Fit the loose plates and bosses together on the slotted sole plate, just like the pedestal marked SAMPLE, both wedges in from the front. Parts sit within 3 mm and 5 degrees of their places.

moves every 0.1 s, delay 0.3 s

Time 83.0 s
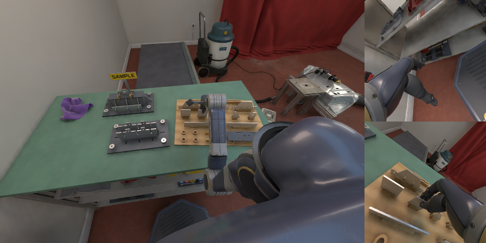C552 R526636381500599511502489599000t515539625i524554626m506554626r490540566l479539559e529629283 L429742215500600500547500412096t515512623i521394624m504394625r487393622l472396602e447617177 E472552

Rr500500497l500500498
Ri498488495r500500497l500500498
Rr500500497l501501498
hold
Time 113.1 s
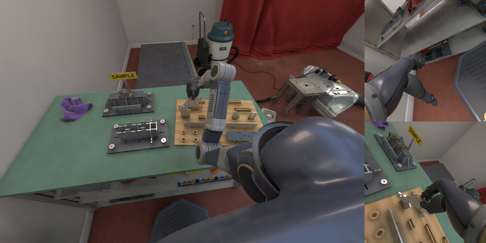C552 R504611379494600507436491576000t515540624i524553625m505553625r490543556l478542551e521619307 L429742215500600500547500412096t515512623i521394624m504394625r487393622l472396602e447617176 E472552

R461496483499483501500e487496500
R461496483499483501500
R461496483500483500500
R462496483501483500500
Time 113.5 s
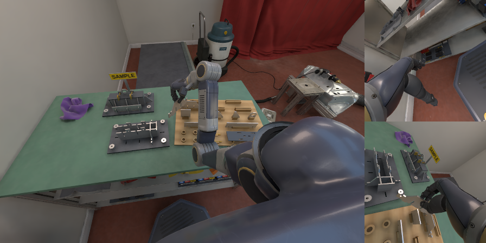C552 R486610371493600505418492556000t515540624i524553625m505553625r490543556l478542551e517617307 L429742215500600500547500412096t515512623i521394624m504394625r487393622l472396602e447617176 E472552

R461496483500482501500
R461496483500482501500
R461496483500483500500
R462496483500483500500
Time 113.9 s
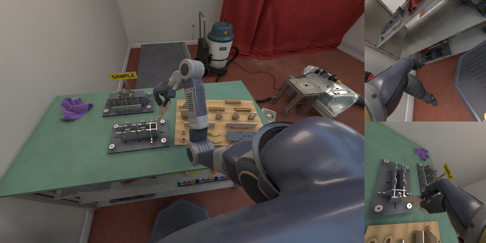C552 R468609364492600503406492532000t515540624i524553625m505553625r490543556l478542551e512615308 L430742215500600500547500412096t515512623i521394624m504394625r487393622l472396602e447617176 E472552

R462497483500483501500
R463502484500484501500
R467511485500485501500i496487495m500488493
R476519488500490501500
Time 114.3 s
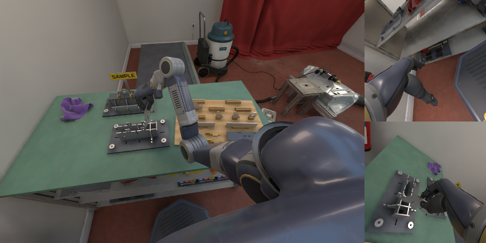C552 R453608357492600500401492509000t515540624i524553625m505553625r490543556l478542551e507611309 L430742215500600500547500412096t515512623i521394624m504394625r487393622l472396602e447617176 E472552

R488523493500496500500
R496518497
R500508499
hold
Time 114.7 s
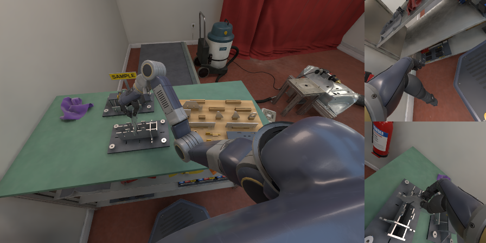C552 R437615351492600498401492487000t515539624i523553626m507553625r490543556l478542551e503610308 L430742215500600500547500412096t515512623i521394624m504394625r487393622l472396602e447617176 E472552

hold
hold
hold
hold
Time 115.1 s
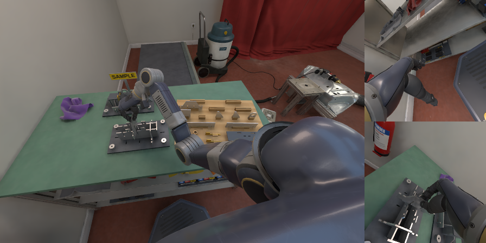C552 R437618351492600498401492486000t515539624i523553626m508553625r490543556l478542551e504611307 L430742215500600500547500412096t515512623i521394624m504394625r487393622l472396602e447617176 E472552

R502498500
hold
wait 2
R501499499
R501501498499499500500
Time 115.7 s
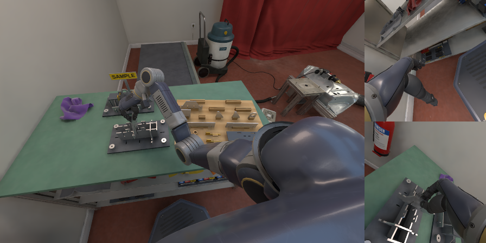C552 R437618351492600498401492487000t515539624i523553626m508553625r490543556l478542551e504611307 L430742215500600500547500412096t515512623i521394624m504394625r487393622l472396602e447617176 E472552

R501502498498498500500
R501503499
R501504500
R501505499
R501504499
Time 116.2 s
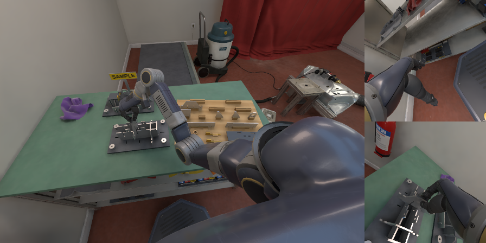C552 R437619350492600496401492485000t515539624i523553626m508553625r490543556l478542551e504611307 L430742215500600500547500412096t515512623i521394624m504394625r487393622l472396602e447617176 E472552

R501504499
R501504499
R501505500i498488495
R501505500
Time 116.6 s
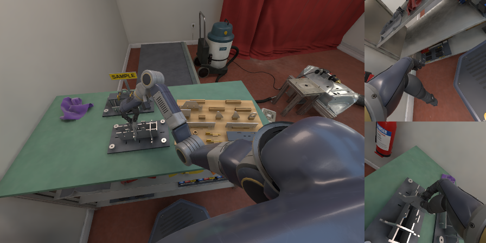C552 R437622350492600496401492485000t515539624i523553626m508553625r490543556l478542551e504612307 L430742215500600500547500412096t515512623i521394624m504394625r487393622l472396602e447617176 E472552

R501504499
R501504499
R501504499
R501504499
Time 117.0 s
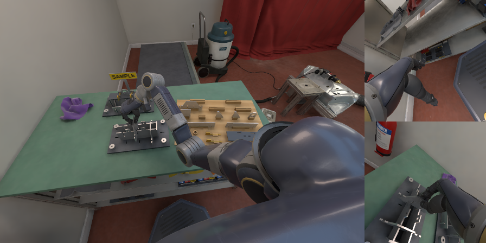C552 R437624351492600496401492485000t515539625i524553626m508553625r490543556l478542551e505612306 L430742215500600500547500412096t515512623i521394624m504394625r487393622l472396602e447617176 E472552

R501504499
R501504499
R501504499
R501504499
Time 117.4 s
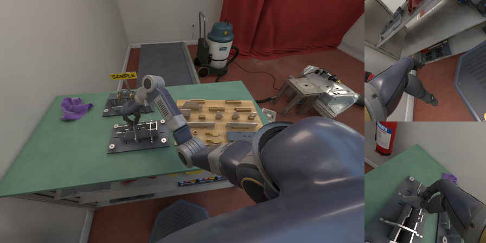C552 R437627350492600496401492485000t515539625i524553626m508553625r490543556l478542551e506613305 L430742215500600500547500412096t515512623i521394624m504394625r487393622l472396602e447617176 E472552

R501504499
R501504500
R501504500
R501504499
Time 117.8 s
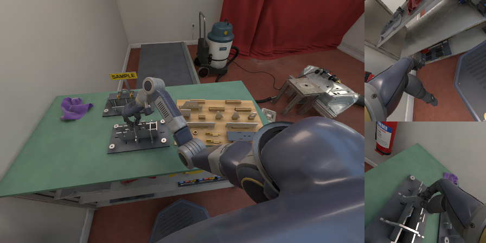C552 R437629350492600496401492485000t515539625i524553626m508553625r490543556l478542551e506614304 L430742215500600500547500412096t515512623i521394624m504394625r487393622l472396602e447617176 E472552

R501504499
R501504499
R501505499
R501505499
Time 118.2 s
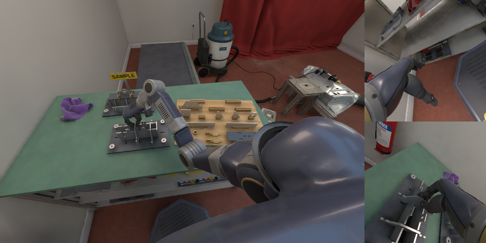C552 R437632350492600496401492485000t515539625i524553626m508553625r490543556l478542551e507615304 L430742215500600500547500412096t515512623i521394624m504394625r487393622l472396602e447617176 E472552

R501504499
R501504499
R501504499
R501504500
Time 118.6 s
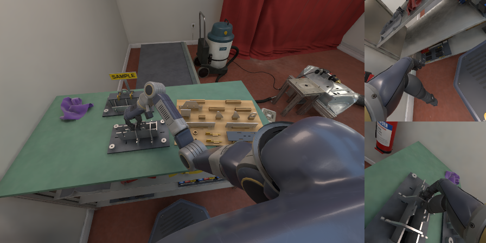C552 R437634350492600496401492485000t515539625i524553626m508553625r490543556l478542551e507615303 L430742215500600500547500412096t515512623i521394624m504394625r487393622l472396602e447617176 E472552

R501504500
R501504499
R501504499
R501503499
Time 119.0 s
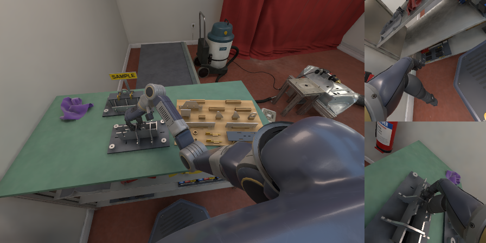C552 R437637350492600496401492485000t515539625i524553626m508553625r490543556l478542551e508616303 L430742215500600500547500412096t515512623i521394624m504394625r487393622l472396602e447617176 E472552

hold
hold
R501501499t502513496i499495498m498494497
Rt501500500i500499500m500499500
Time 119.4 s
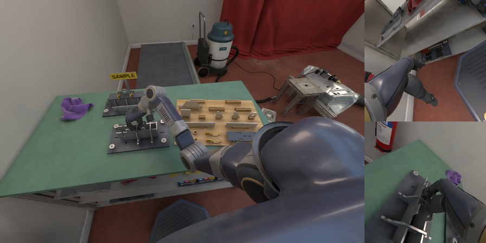C552 R437639351492600496401492485000t515539625i524553626m507553625r490543556l478542551e508616302 L430742215500600500547500412096t515512623i521394624m504394625r487393622l472396602e447617177 E472552

Rt500499500i500502500m500501500
Rt500498500i500503500m501503500
Rt500497500i500504500m501504500
Rt500493500i500508500m500508500r500499502l500499501
Rt500495500r500497503l501497503
Rm499504500r500498506l501498505
Ri500501500m499501500r500499504l500499503
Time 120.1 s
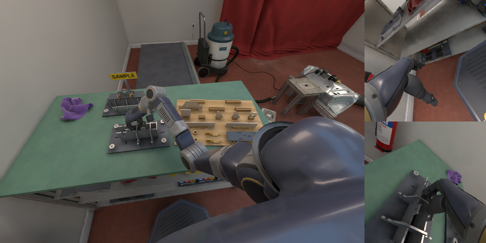C552 R437639350492600496401492485005t515536625i524556626m508556625r490543556l478542551e508616302 L430742215500600500547500412096t515512623i521394624m504394625r487393622l472396602e447617177 E472552

Rm499500500l500500502
R501489500r500500502l500500502
R501470500
R505460502500502500500r500500502e490491508
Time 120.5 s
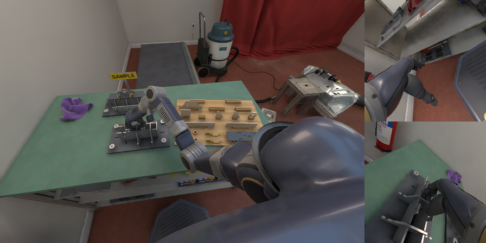C552 R437639350492600496401492485016t515531625i524562626m507562625r490540561l479539555e508616302 L430742215500600500547500412096t515512623i521394624m504394625r487393622l472396602e447617177 E472552

R511462506500506500500r500500502l500500502
R517472510500510500500r500500502
R523485514500514500500r500500502
R525495515500516500500l501500501
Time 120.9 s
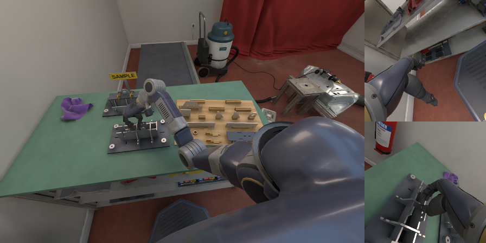C552 R438628351492600497401492486016t515531625i524562626m507562625r490541563l478539557e506614305 L430742215500600500547500412096t515512623i521394624m504394625r487393622l472396602e447617176 E472552

R525500515500517500500
R525502515500517500500
R525502515501517500500
R525502515501517500500
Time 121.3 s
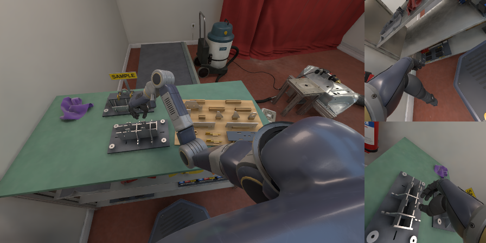C552 R446620357491600498401492506016t515531625i524562626m507562625r490540565l478539559e508615305 L430742215500600500547500412096t515512623i521394624m504394625r487393622l472396602e447617176 E472552

R525502515500517500500
R525502515500517500500
R525502515501517499500
R525502515500517499500
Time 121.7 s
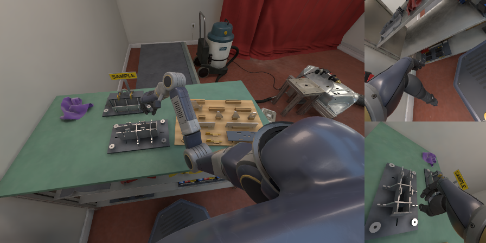C552 R458622365491600501407491535016t515531625i524562626m507562625r490540566l479539559e513619302 L430742215500600500547500412096t515512623i521394624m504394625r487393622l472396602e447617176 E472552

R525502515500517500500
R525502515501517500500
R524502515501517500500
R524502515500517499500
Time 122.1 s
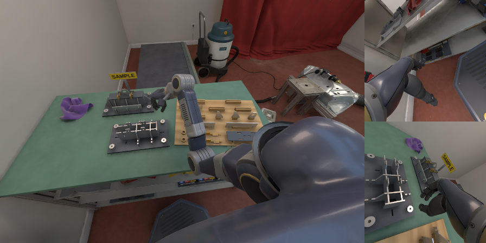C552 R468623371492600503418492556016t515531625i524562626m507562625r490540566l479539559e515620300 L429742215500600500547500412096t515512623i521394624m504394625r487393622l472396602e447617176 E472552

R525502515500517499500
R525501516501517500500
R525502515501517500500
R524502515500517500500
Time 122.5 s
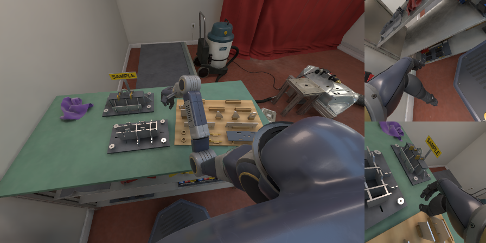C552 R480624380494600506438492578016t515531625i524562626m507562625r490540566l479539559e517621299 L429742215500600500547500412096t515512623i521394624m504394625r487393622l472396602e447617176 E472552

R524501515500517499500
R525501515501517499500
R525502515500517500500
R524503515500517500500
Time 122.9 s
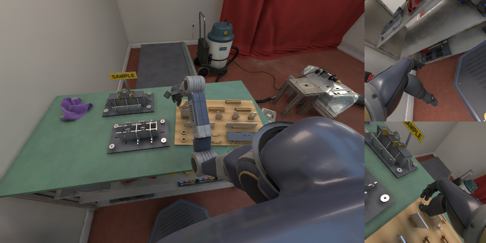C552 R491625387496600507461492592016t515531625i524562626m507562625r490540566l479539559e518621300 L429742215500600500547500412096t515512623i521394624m504394625r487393622l472396602e447617176 E472552

R524503515501517499500
R522506513501515499500
R519511511500511500500
R513511507500507500500
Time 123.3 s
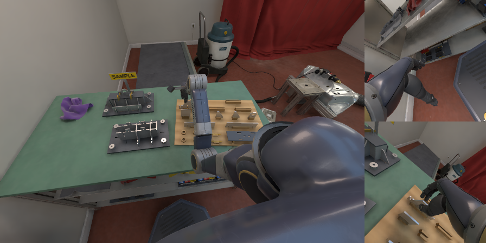C552 R501626393498600508483492598016t515531625i524562626m507562625r490540566l479539559e518621301 L429742215500600500547500412096t515512623i521394624m504394625r487393622l472396602e447617176 E472552

R506505503
hold
hold
hold
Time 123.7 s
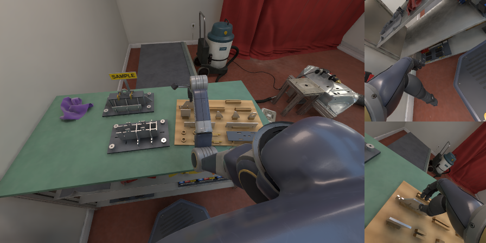C552 R509630399500600508501492600016t515531625i524562626m507562625r490540566l479539559e518620302 L429742215500600500547500412096t515512623i521394624m504394625r487393622l472396602e447617176 E472552

hold
hold
R499500499
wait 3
R501505499
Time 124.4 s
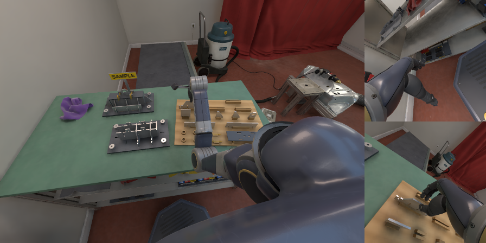C552 R509631399500600509501491600016t515531625i524562626m507562625r490540566l479539559e518621302 L429742215500600500547500412096t515512623i521394624m504394625r487393622l472396602e447617176 E472552

R502512499
R502514498
R501512499
R500506499
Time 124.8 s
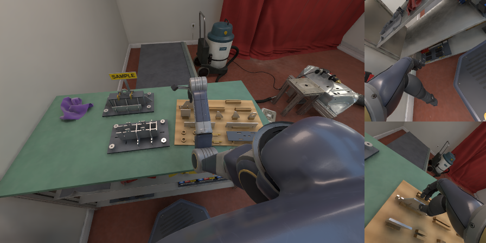C552 R509633399500600509501491600016t515531625i524562626m507562625r490540566l479539559e519621301 L429742215500600500547500412096t515512623i521394624m504394625r487393622l472396602e447617176 E472552

R500501499
hold
hold
Rt500507500i500494500m500495500
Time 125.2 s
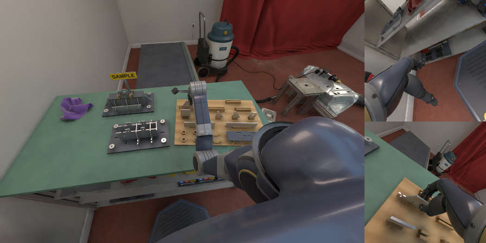C552 R509637399500600509501491600016t515531625i524562626m507562625r490540566l479539559e519622299 L429742215500600500547500412096t515512623i521394624m504394625r487393622l472396602e447617176 E472552

hold
Rt500507499i500493499m500495500
Rt500507499i499493499m500495500
Rm500495500
Rt499500500i499500500m500495500
Rt501509497i499496498m499497498r500500499
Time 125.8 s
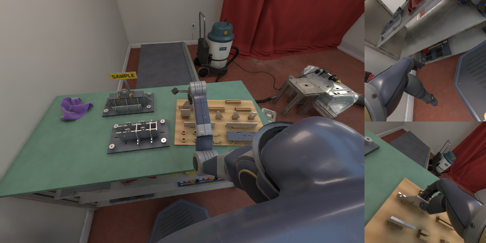C552 R509637399500600509501491600004t515537625i524556626m507557625r490540566l479539559e519622299 L429742215500600500547500412096t515512623i521394624m504394625r487393622l472396602e447617176 E472552

Rt502519492i498492496m499494495r500500497l500500498
Rt503526488i498488495m499491493
Rt503524489m499490494r500500497l501500497
Ri497488495m499489495r500500497
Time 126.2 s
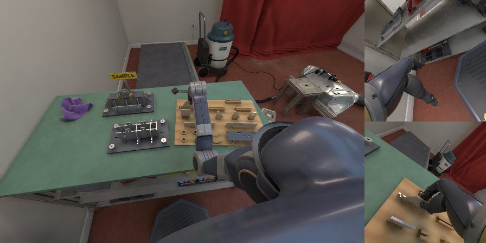C552 R509637399500600509501491600001t515538625i524554626m507554626r490540566l479539559e519622299 L429742215500600500547500412096t515512623i521394624m504394625r487393622l472396602e447617176 E472552

Rt502522490l501501498
Rr500500497l500500498
hold
Rr500500497l500500498
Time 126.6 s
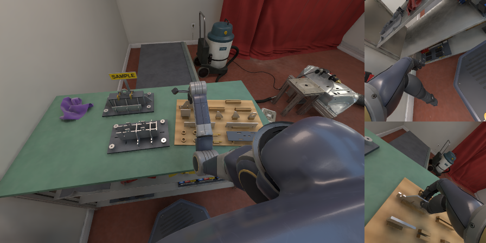C552 R509637398500600509501491600000t515541624i524554625m506554625r490540561l479540555e519622299 L429742215500600500547500412096t515512623i521394624m504394625r487393622l472396602e447617176 E472552

hold
R501492499
R500480499r499501498l500501498e492494507
R499466499
R497457498
R492457495500496500500i497487495m499489494r500502499l500501499
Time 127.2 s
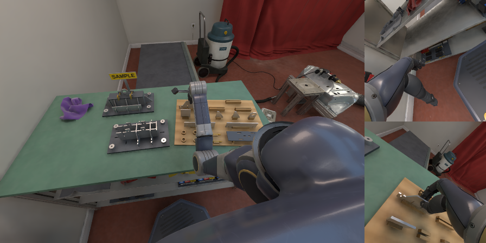C552 R509636398500600509501491600000t515541624i524554625m506554625r491540558l479540553e519622299 L429742215500600500547500412096t515512623i521394624m504394625r487393622l472396602e447617176 E472552

R484466490500489500500
R477479485500485500500
R473488483500483500500
R470493482500482500500
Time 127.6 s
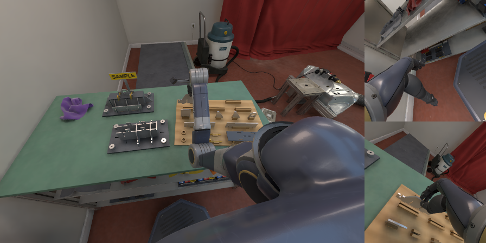C552 R506618397499600509496491600000t515541624i524554626m507554625r490542556l478541551e514616306 L429742215500600500547500412096t515512623i521394624m504394625r487393622l472396602e447617176 E472552

R470495482499483500500
R470496482499483500500
R469496481500483501500
R470496481500483501500
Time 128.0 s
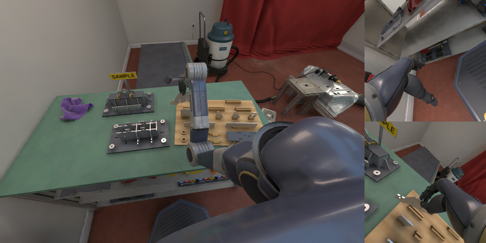C552 R493613390498600509470491595000t515541624i525553626m507554625r490543556l478542551e513616306 L429742215500600500547500412096t515512623i521394624m504394625r487393622l472396602e447617176 E472552

R470496482500483500500
R470496482500482500500
R470496482500482501500
R470496482500483501500
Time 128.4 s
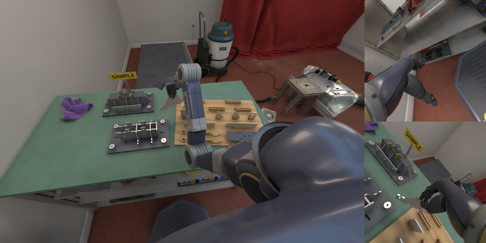C552 R480612382495600507446491584000t515541624i525553626m507554625r490543556l478542551e511616304 L430742215500600500547500412096t515512623i521394624m504394625r487393622l472396602e447617176 E472552

R470496482500483500500
R470496482500483500500
R470496482500483500500
R471497482500483500500
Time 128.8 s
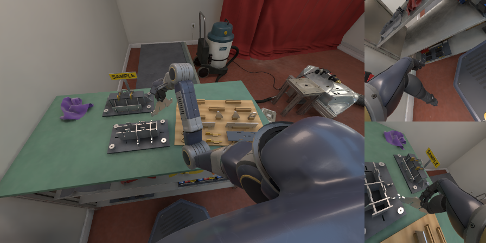C552 R466611374494600506426491566000t515541624i525553626m507554625r490543556l478542551e509615305 L430742215500600500547500412096t515512623i521394624m504394625r487393622l472396602e447617176 E472552

R470496482500483501500
R470496482499483501500
R471496482500483500500t504522490
R471496482500483500500
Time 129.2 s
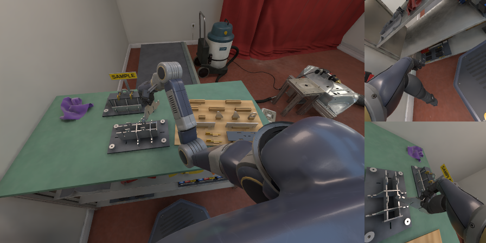C552 R452610366493600504411492544000t515541624i525553626m507554625r490543556l478542551e505613306 L430742215500600500547500412096t515512623i521394624m504394625r487393622l472396602e447617176 E472552

R470496482500483501500
R470496482500483501500e485488502
R470497483500483500500
R472502483500483500500
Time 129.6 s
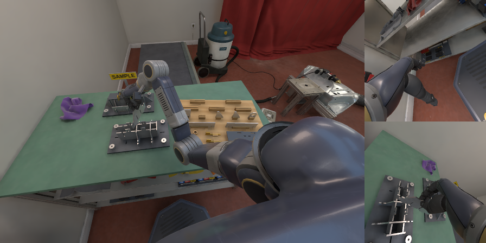C552 R440609359492600502403492522000t515541624i525553626m507554625r490543556l478542551e502609307 L430742215500600500547500412096t515512623i521394624m504394625r487393622l472396602e447617176 E472552

R475511484500485501500
R481518488500489501500
R489522493
R497519497
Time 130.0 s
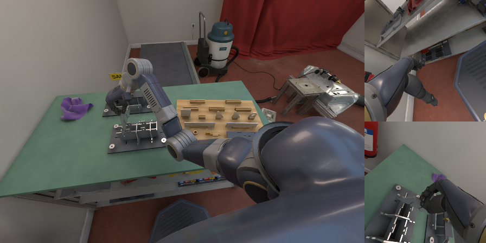C552 R424610351492600499401492492000t515541624i525553626m507554625r490543556l478542551e495603308 L430742215500600500547500412096t515512623i521394624m504394625r487393622l472396602e447617176 E472552

R501508498
R501500499
hold
hold
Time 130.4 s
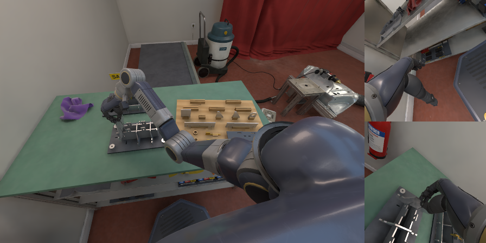C552 R420618348492600498401492486000t515541624i525553626m507554625r490543556l478542551e495605307 L430742215500600500547500412096t515512623i521394624m504394625r487393622l472396602e447617176 E472552

hold
R502498500
R503498500
hold
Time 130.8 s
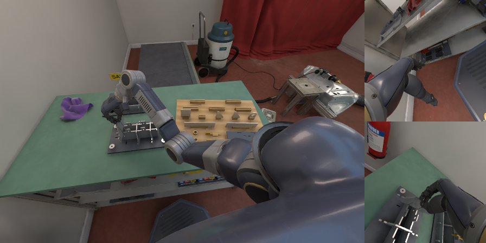C552 R419618348492600499401492486000t515541624i525553626m507554625r490543556l478542551e495605306 L430742215500600500547500412096t515512623i521394624m504394625r487393622l472396602e447617176 E472552

hold
hold
R501494499500502501500
R501491499500504502500
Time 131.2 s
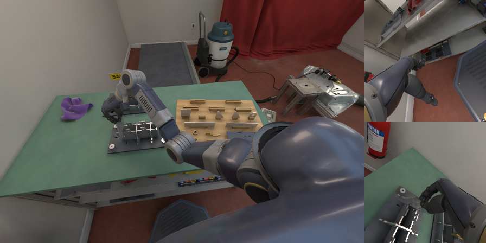C552 R420618348492600499401491486000t515541624i525553626m507554625r490543556l478542551e495605307 L430742215500600500547500412096t515512623i521394624m504394625r487393622l472396602e447617176 E472552

R501493499500503501500
hold
Rt504521491i496487494m498488493
hold
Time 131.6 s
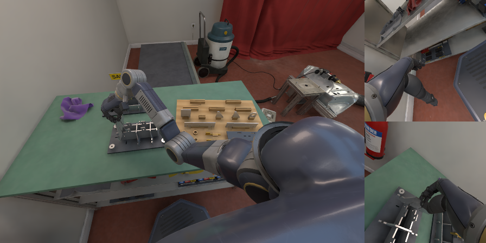C552 R420616348490599499401490489000t515541624i525553626m507554625r490543556l478542551e495606306 L430742215500600500547500412096t515512623i521394624m504394625r487393622l472396602e447617176 E472552

R502499500
R502500500
R501501500
R501502499
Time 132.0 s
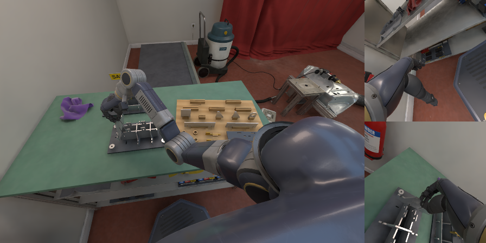C552 R420616348490600499401490490000t515540624i524553625m506554625r490543556l478542551e495606306 L430742215500600500547500412096t515512623i521394624m504394625r487393622l472396602e447617176 E472552

R501503499
R501504499
R501504499
R502504499
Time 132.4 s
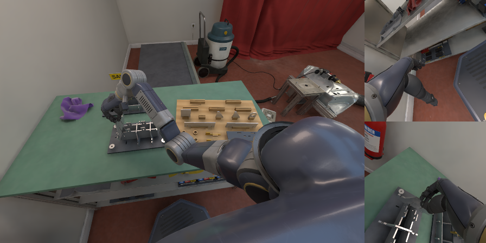C552 R420618348490600499401490490000t515540624i524553625m505554625r490543556l478542551e496606306 L430742215500600500547500412096t515512623i521394624m504394625r487393622l472396602e447617176 E472552

R502504500
R501504500
R501504499
R501504499
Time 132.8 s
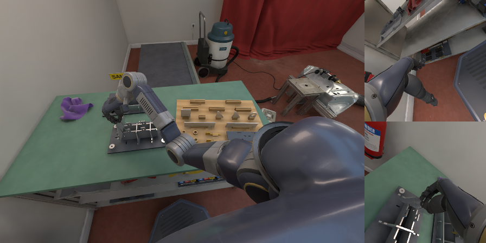C552 R420620348490600499401490490000t515540624i524553625m505554625r490543556l478542551e496607305 L430742215500600500547500412096t515512623i521394624m504394625r487393622l472396602e447617176 E472552

R501504500
R501504500
R502504499
R502504499
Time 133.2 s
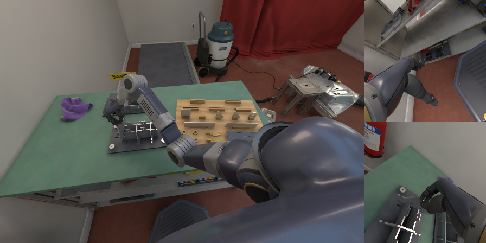C552 R420622348490600499401490490000t515540624i524553625m505554625r490543556l478542551e497608305 L430742215500600500547500412096t515512623i521394624m504394625r487393622l472396602e447617176 E472552

R501504499
R501505499
R501505499
R501504500
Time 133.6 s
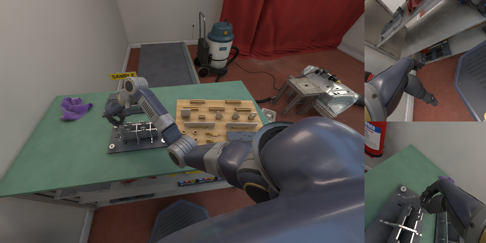C552 R420625348490600499401490490000t515540624i524553625m505554625r490543556l478542551e498609304 L430742215500600500547500412096t515512623i521394624m504394625r487393622l472396602e447617176 E472552

R501503500
R501503499
R501504499
R501505499
